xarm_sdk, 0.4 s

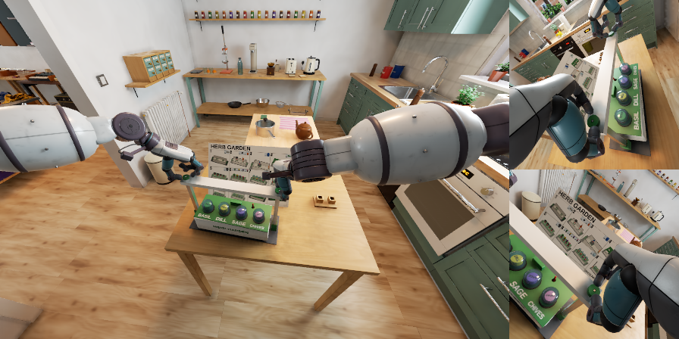R 584 -31 257, 0 1 -100, 98 21 0, 8, tips 21 37 133, 27 75 135, 9 55 79. L 612 333 257, 0 0 -100, -45 90 0, 16, tips 24 -33 133, 26 -83 135, 9 -55 93. Base. Camera 161 10 713, 75 9 -65, 12 -99 0
right.set_servo_cartesian([584.1, -30.7, 257.3, 179.9, -0.5, 102.0])
right.set_gripper_position(54)
right.move_thumb(21.3, 37.1, 132.7)
right.move_index(26.6, 74.9, 134.9)
right.move_middle(9.0, 55.2, 79.4)
left.set_servo_cartesian([611.6, 333.0, 256.5, -179.9, 0.0, -153.5])
left.set_gripper_position(113)
left.move_thumb(24.2, -32.7, 133.1)
left.move_index(25.6, -83.4, 135.0)
left.move_middle(8.7, -54.6, 93.0)
base.move(0.0, 0.0, 0.0)

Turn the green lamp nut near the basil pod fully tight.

right.set_servo_cartesian([582.4, -30.2, 256.4, 179.7, 0.0, 85.5])
right.set_gripper_position(0)
right.move_thumb(26.6, 50.5, 127.0)
right.move_index(28.7, 63.1, 128.9)
right.move_middle(9.0, 55.7, 78.9)
left.set_servo_cartesian([611.8, 333.2, 256.0, -179.9, 0.0, -153.5])
left.set_gripper_position(116)
left.move_thumb(24.3, -32.2, 132.8)
left.move_index(25.1, -83.7, 135.5)
left.move_middle(8.7, -54.7, 92.5)
base.move(-0.1, 0.0, 0.0)
